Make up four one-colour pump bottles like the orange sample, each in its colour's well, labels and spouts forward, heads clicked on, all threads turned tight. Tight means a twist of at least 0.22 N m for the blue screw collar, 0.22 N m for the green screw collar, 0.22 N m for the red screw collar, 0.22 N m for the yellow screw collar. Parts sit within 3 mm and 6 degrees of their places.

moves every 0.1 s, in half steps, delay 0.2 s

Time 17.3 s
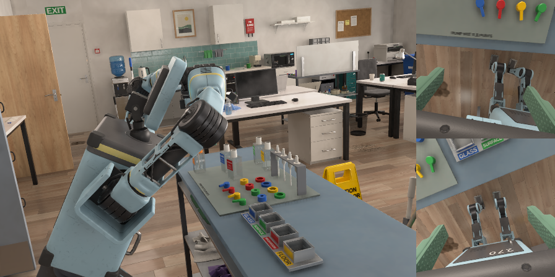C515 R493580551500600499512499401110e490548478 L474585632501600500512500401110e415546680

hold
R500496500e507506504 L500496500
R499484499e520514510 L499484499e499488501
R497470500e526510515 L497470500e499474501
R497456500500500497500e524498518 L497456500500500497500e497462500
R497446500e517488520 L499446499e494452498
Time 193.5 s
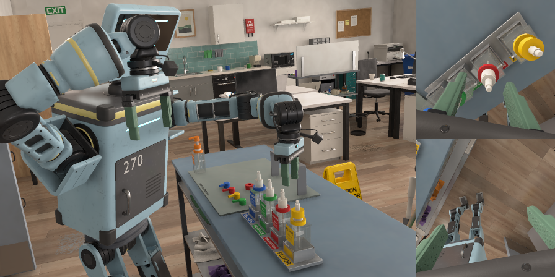C515 R462546454499600500451499413110e396523427 L552609523501600500443500418052e532561597

L495538602501478501500
L494538601501478501500
L492534600501478501500
L489536600500478503500
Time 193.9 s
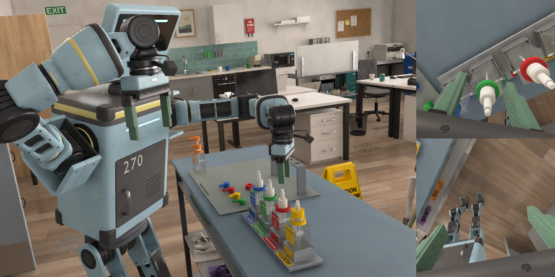C515 R462546454499600500451499413110e396523427 L552617545501600500457500410052e532565620

L486536600499478501500
L485536602500478500500
L482534599500478500500
L479534599501478501500
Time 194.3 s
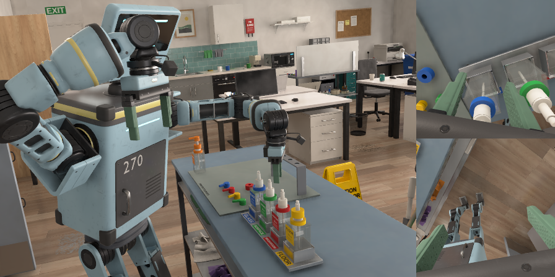C515 R462546454499600500451499413110e396523427 L549625568500600500473500404052e526568641

L478536598501478501500
L476536596500478500500
L473536597500478500500
L471534597501478501500
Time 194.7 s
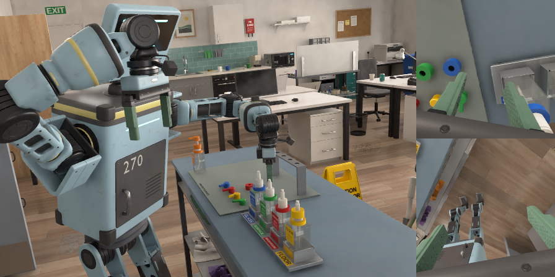C515 R462546454499600500451499413110e396523427 L545632589500600500489500401052e515570660

L471534597501478501500
L469536595500478500500
L470536594500478500500
L472536592500478500500
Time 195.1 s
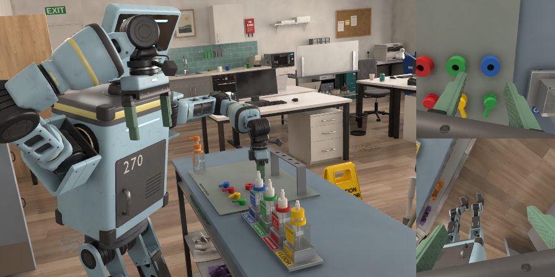C515 R462546454499600500451499413110e396523427 L539640611500600500506500400052e501568675

L474536587500480500500e437486535
L478532574500482500500
L485526551500488500500
L490518529
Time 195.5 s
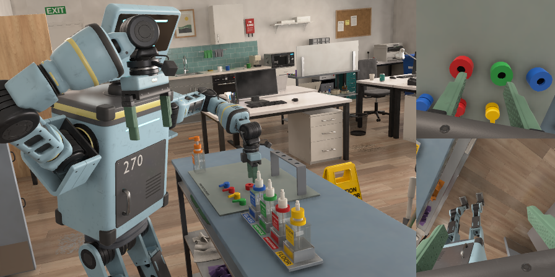C515 R462546454499600500451499413110e396523427 L533648631500600500522500402052e486564684

L497508513
hold
L500500500
hold
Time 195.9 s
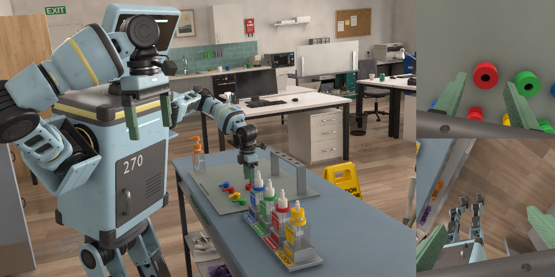C515 R462546454499600500451499413110e396523427 L531652638500600500527500404052e481563686

hold
L501516499
L501534499500498500500
L501540499
L500536500
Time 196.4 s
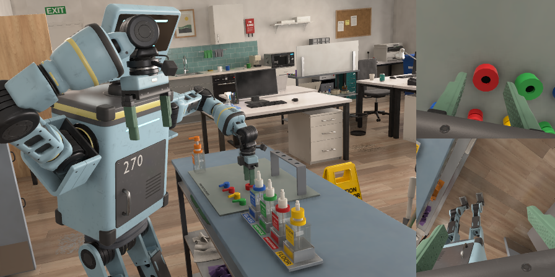C515 R461546454499600500451499413110e396523427 L531655638500600500527500404052e482563686

L500522500
hold
hold
hold
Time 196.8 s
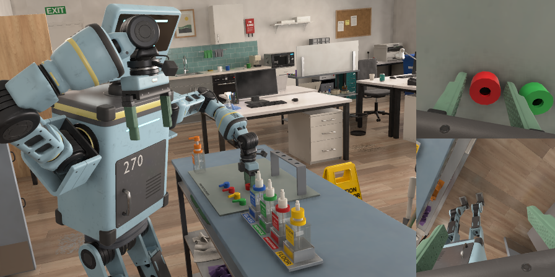C515 R462546454499600500451499413110e396523427 L531661638500600500528500404052e485564684

hold
L500500500500500500460
L500500500500500500460
L500500500500500500460
L500500500500500500490
L500494500500500500490
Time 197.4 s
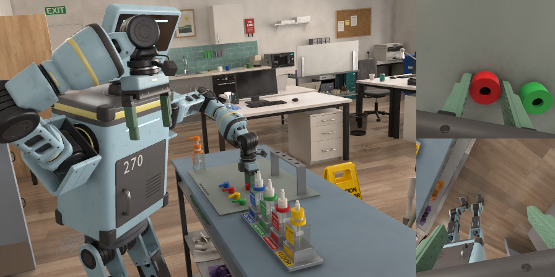C515 R462546454499600500451499413110e396523427 L531661638500600500528500404037e485564684

L500480500500500500490
L504460490500482500500
L513442474500454500500
L523432453500432500500
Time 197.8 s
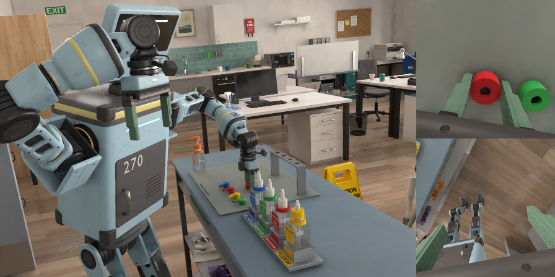C515 R462546454499600500451499413110e396523427 L531659638500600500528500404037e484564685

L530434433501420501500
L536442420501414501500
L540452412500412500500
L541458408500410500500
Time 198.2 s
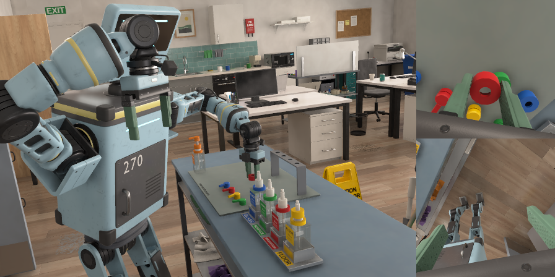C515 R461546454499600500451499413110e396523427 L535645629500600500568500427037e487564683

L541462408501412499500e576510441
L539464404501412499500e575502436
L539466404501412499500e572502427
L534470402500410500500e566504425
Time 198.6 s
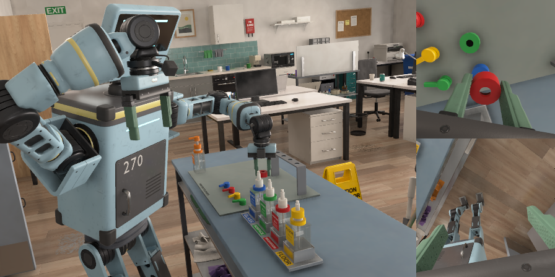C515 R462546454499600500451499413110e396523427 L544635609500600500599500485037e503568673

L528466399499410499500
L518468401500412500500
L512464399501412499500
L508464397501410499500
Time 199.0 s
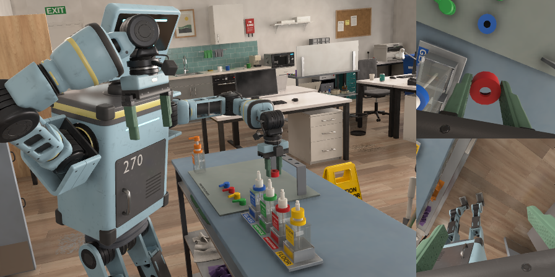C515 R462546454499600500451499413110e396523427 L551628587500600500587500549037e518568657

L502466398500410500500e540488412
L495466397500412500500e533484412
L488466399500412497500
L484466398500412497500
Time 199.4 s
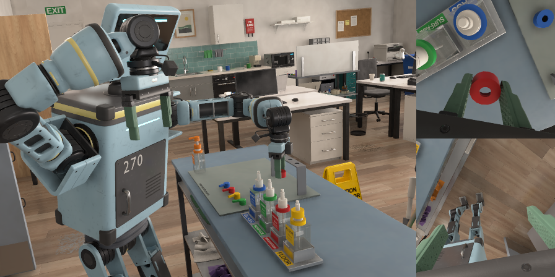C515 R462546454499600500451499413110e396523427 L553620565499600500537500593037e527566638

L480472399500410500500
L478472398500410500500
L479474396500410500500
L480484399500414500500
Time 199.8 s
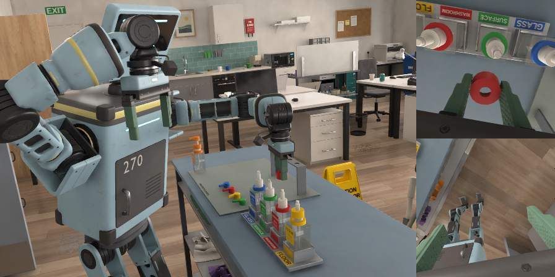C515 R461546454499600500451499413110e396523427 L549613543500600500472500596037e532564617

L480496408499422499500
L484508430500440497500
L492520461500462500500
L496520483500482500500
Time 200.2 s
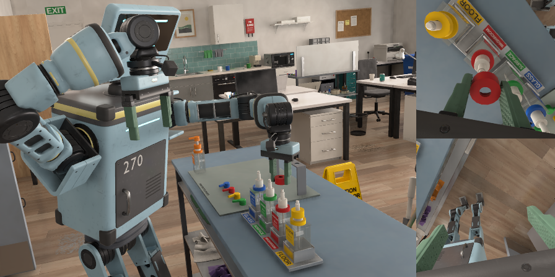C515 R462546454499600500451499413110e396523427 L545610521500600500420500560037e531562597

hold
hold
hold
hold
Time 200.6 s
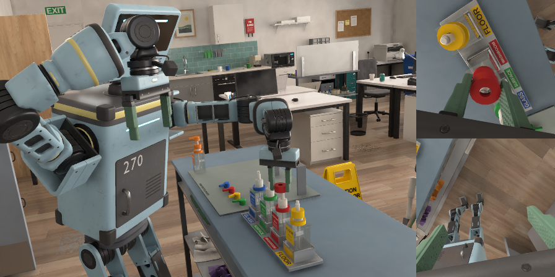C515 R462546454499600500451499413110e396523427 L543613515500600500411500545037e530563591

hold
L507502517500498500500e504494517
L512504529
L512510529499500501500
L507518519
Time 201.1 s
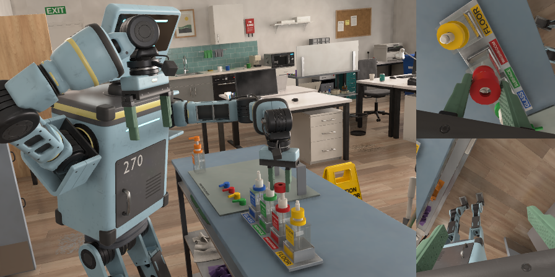C515 R462546454499600500451499413110e396523427 L544613516500600500411500545037e531563592

L503526508
L500528503
L500522500
L500514500
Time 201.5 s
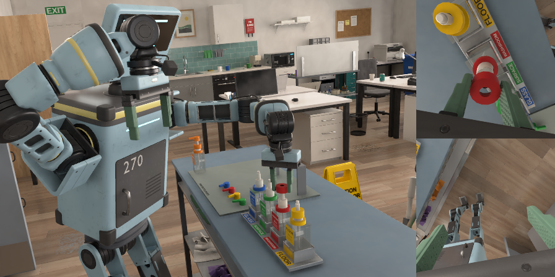C515 R462546454499600500451499413110e396523427 L546617521500600499411500545037e532565597

L500512500
L500512500
hold
hold
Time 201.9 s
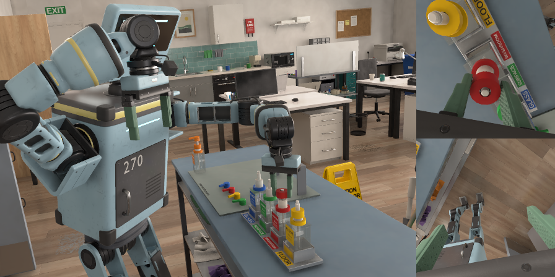C515 R462546454499600500451499413110e396523427 L546620521500600500411500545037e532566597

hold
hold
hold
L501506499514500493500
L500510497523500489500
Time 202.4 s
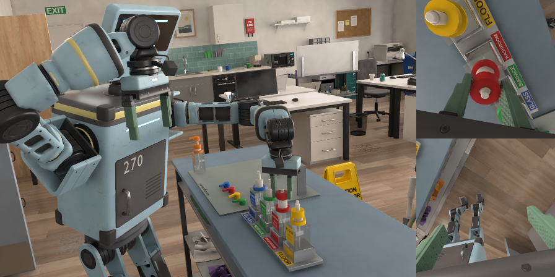C515 R462546454499600500451499413110e396523427 L546621521500600500411500545037e532567597

L500506497516500490500
L502504504
L502502507489500506500
L500502503479500511500
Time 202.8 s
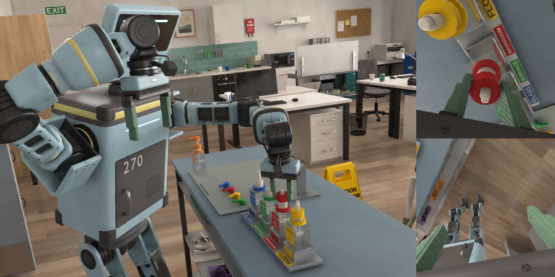C515 R461546453499600500451499413110e396523427 L546623521506599511410500545037e531566591

L500504500484500510500
L500506497
hold
hold
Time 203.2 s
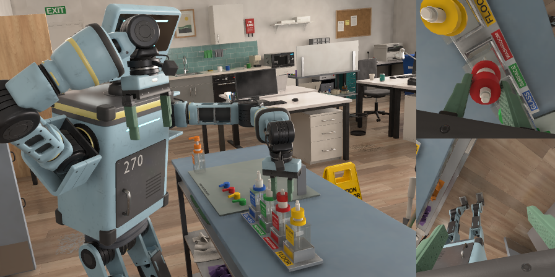C515 R462546454499600500451499413110e396523427 L546623521500600500411500545037e531568597

hold
hold
hold
hold
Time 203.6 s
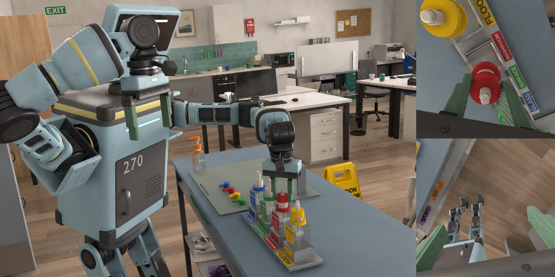C515 R462546454499600500451499413110e396523427 L546624521500600500411499545037e531568596

L499500499499546499505
L499500499497592500500
L500502500499608501500
L500502500500608500500
L499502499500608500500
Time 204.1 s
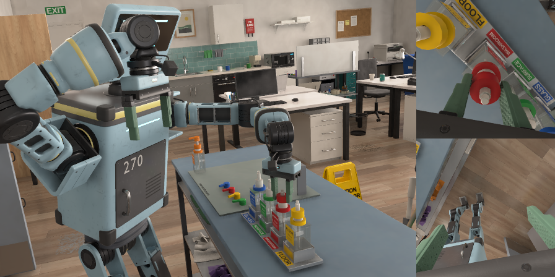C515 R462546454499600500451499413110e396523427 L546624521500600500430500572037e532568597

L499500499499610501500
L499500499499612501500
L500500497497610500500
L500500497497610500500e500494503
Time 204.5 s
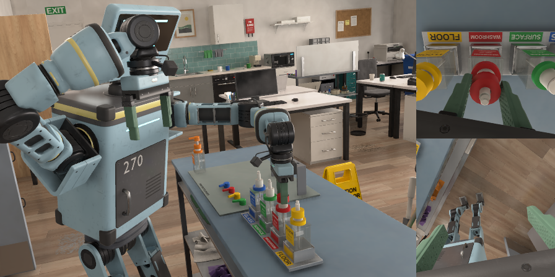C515 R462546454499600500451499413110e396523427 L546624521500600501505499600038e531568596

L500500500497610500500
L500500500499612501500
L500500497499612501500
L500500497499610501500
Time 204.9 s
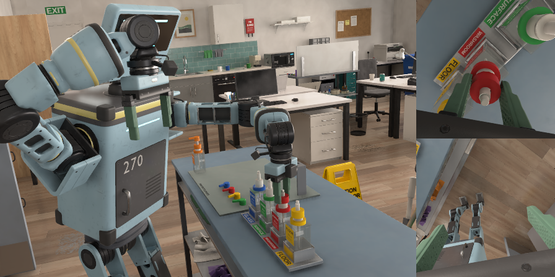C515 R462546454499600500451499413110e396523427 L546624521500600501577499563038e531567597

L499500499499610501500
L500502500499610501500
L500502500499610501500
L500502500499610501500
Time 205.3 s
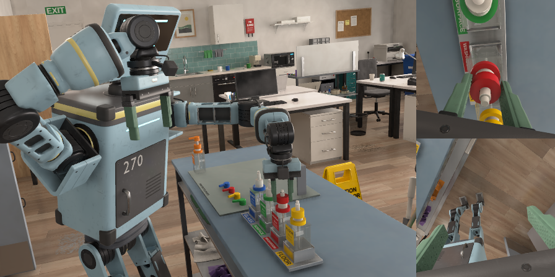C515 R462546454499600500451499413110e396523427 L546624521501600500599500485038e531567596

L500502500499610501500
L499502499499610501500
L499500499499612501500
L499500499499610501500e500492500
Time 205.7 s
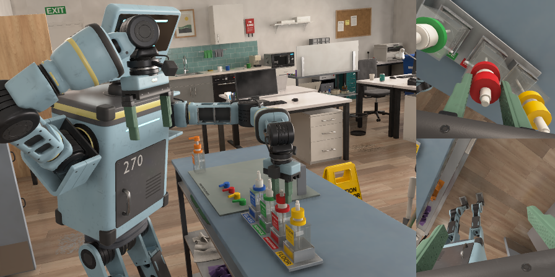C515 R462546454499600500451499413110e396523427 L546624521500600500556500417038e531568597

L501500499497610500500
L500500497497610500500
L500500497497610500500
L499500499499612501500
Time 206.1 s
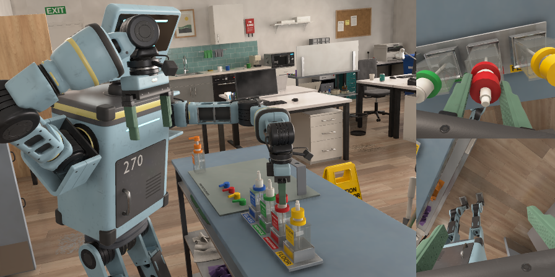C515 R462546454499600500451499413110e396523427 L546624521500600500476500403038e531567597

L499500499499604501500
L499500499499564501500
hold
L500500500499504501500
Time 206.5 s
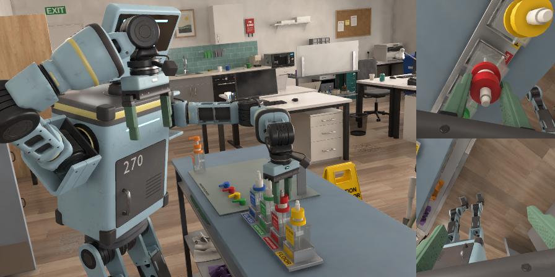C515 R462546454499600500451499413110e396523427 L546624521500600501410500456038e531567596

hold
hold
L499500499
hold
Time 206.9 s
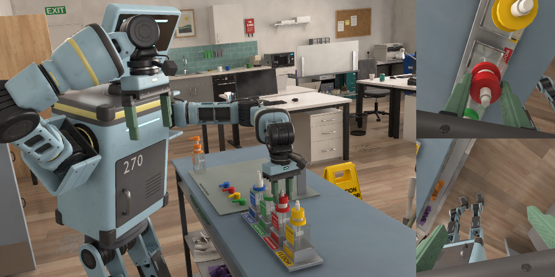C515 R462546454499600500451499413110e396523427 L546624521500600500408500460038e531567596

hold
L499500499500452500510
L499500499500402500500
L500500500500386500500
L501500501500384500500
L500500500499384499500e500496503
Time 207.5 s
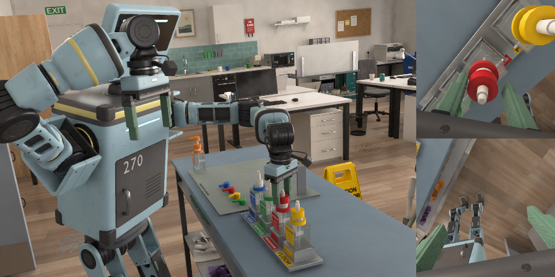C515 R462546454499600500451499413110e396523427 L545624521500600501436500423048e531567596

L500500500500384500500
L500498500500386500500
L500500500500386500500
L500500500501386499500
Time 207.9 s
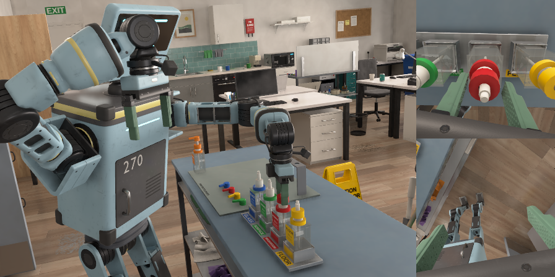C515 R461546454499600500451499413110e396523427 L546624521500600500518500402048e531567597

L500500500501384499500
L500500500500384500500
L500500500500386500500
L500502500500384500500e500496500
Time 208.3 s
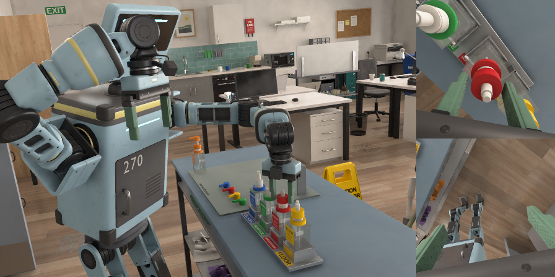C515 R462546454499600500451499413110e396523427 L546624521500600500586500450048e531568596

L500502500500386500500
L500500500501386499500
L500500500501384499500
L500500500500386500500
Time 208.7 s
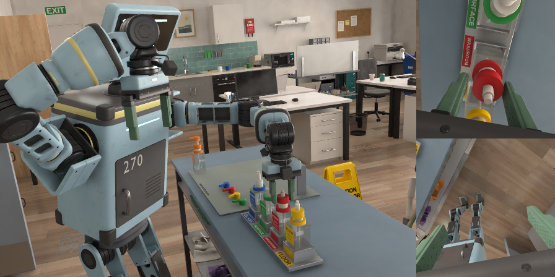C515 R462546454499600500451499413110e396523427 L546624521500600500594500534048e531567597

L500500500500386500500
L500500500500386500500
L500500500500384500500
L500500500503384500500
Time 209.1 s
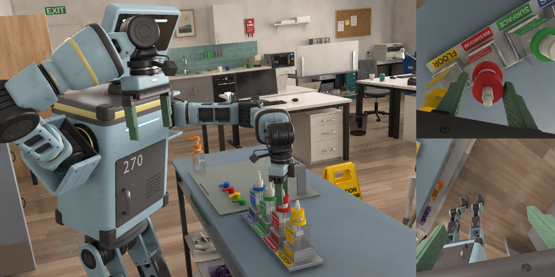C515 R462546454499600500451499413110e396523427 L546624521500600500535500594048e531568597

L500500500503386500500e501496499
L500500500500386500500
L500500500500384500500
L500498500501386499500
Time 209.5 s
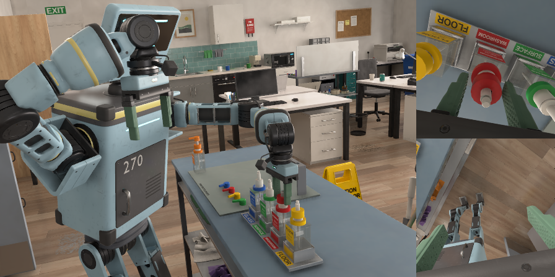C515 R462546454499600500451499413110e396523427 L546625521500600500451500587048e531568596

L500500500501394499500
L500500500500434500500
L500500500500476500500
hold
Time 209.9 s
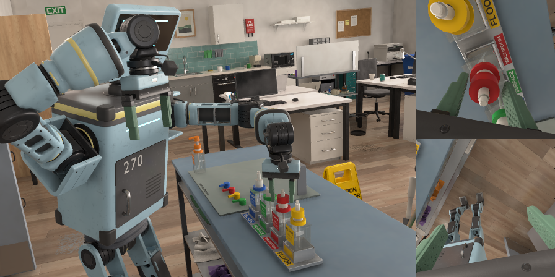C515 R461546454499600500451499413110e396523427 L546624521500600500404500527048e532569597

L500500500500500500500
L500500500
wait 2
L500500500500516500485
L501500501500538500500
L501500501500570500500
